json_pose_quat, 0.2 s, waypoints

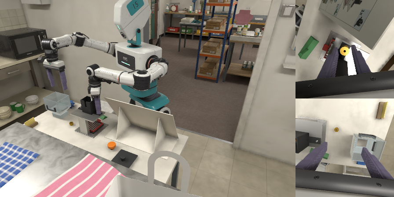R 570 -130 277, 0 0 -100, 39 -92 0, 95. L 438 107 158, 0 0 -100, 53 85 0, 36. Base. Camera 889 1083 810, -57 -66 -48, -76 66 0
{"right": {"position": [0.570, -0.130, 0.277], "rotation": [0.002, -0.980, -0.197, 0.001], "gripper": 0.095}, "left": {"position": [0.438, 0.107, 0.158], "rotation": [0.000, 0.276, 0.961, -0.001], "gripper": 0.036}, "base": [0.000, 0.000, 0.000]}

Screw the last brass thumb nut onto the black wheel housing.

{"left": {"position": [0.438, 0.107, 0.174]}}
